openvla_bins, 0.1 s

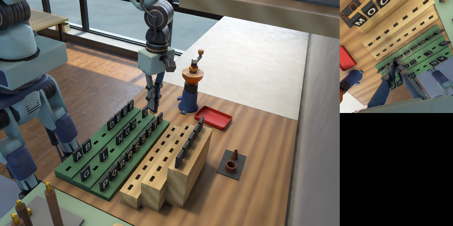R -54 -37 913, -9 81 58, -69 37 -62, 8. Base. Camera 714, 7 -81 -58

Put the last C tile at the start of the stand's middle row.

145 129 130 125 162 153 0 128 128 128
